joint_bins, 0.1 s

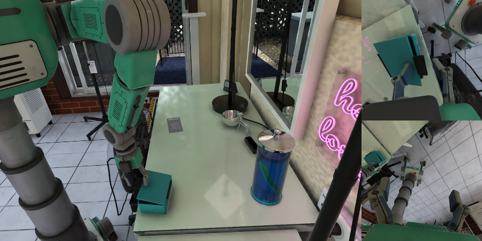R joints 152 10 42 116 -33 -53 56, 387 -105 495, 0 0 -100, 0 -100 0, 116. L joints 98 -1 6 130 16 37 -61, 251 265 84, 7 6 -100, -76 -64 -9, 47. Torso joints 478. Base. Camera 786 36 657, -66 55 -52, 67 74 -7

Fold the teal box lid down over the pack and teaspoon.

128 128 128 128 128 128 128 255 124 127 128 124 128 128 128 103 128 128 128 128
